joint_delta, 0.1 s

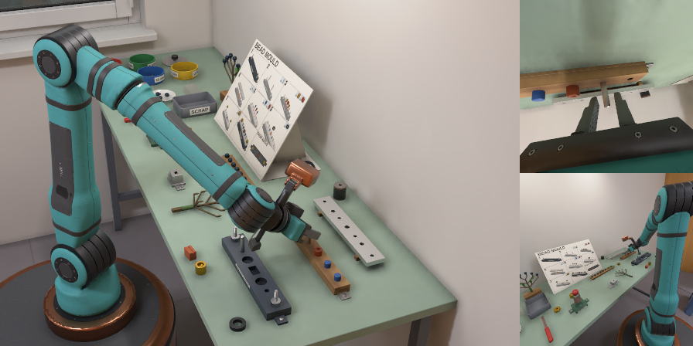R joints 43 -1 124 66 52 -106, 610 -295 57, 74 29 -61, -37 93 0, 29. Camera 130 -1571 1050, 23 82 -52, 97 -26 1

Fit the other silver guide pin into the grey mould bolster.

R500505506510496485500
